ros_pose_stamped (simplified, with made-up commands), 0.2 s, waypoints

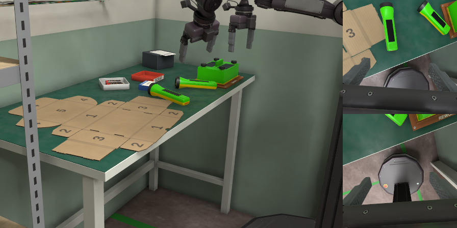R 375 -18 197, 0 0 -100, 0 -100 0, 110. L 378 244 202, 37 -25 -89, -17 -96 20, 110. Base. Camera -477 1288 458, 64 -70 -33, -73 -69 4
right_pose: {position: {x: 0.3752, y: -0.0176, z: 0.1967}, orientation: {x: 1.000, y: 0.000, z: -0.001, w: 0.001}}
right_gripper: {position: 0.1100}
left_pose: {position: {x: 0.3777, y: 0.2439, z: 0.2023}, orientation: {x: 0.971, y: -0.064, z: 0.200, w: 0.118}}
left_gripper: {position: 0.1100}
base: {forward: 0.0000, left: 0.0000, turn_left: 0.000}

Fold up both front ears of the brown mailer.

right_pose: {position: {x: 0.3752, y: -0.0177, z: 0.1973}, orientation: {x: 1.000, y: 0.000, z: 0.000, w: 0.000}}
left_pose: {position: {x: 0.3290, y: 0.2555, z: 0.1946}, orientation: {x: 0.982, y: -0.039, z: 0.132, w: 0.131}}
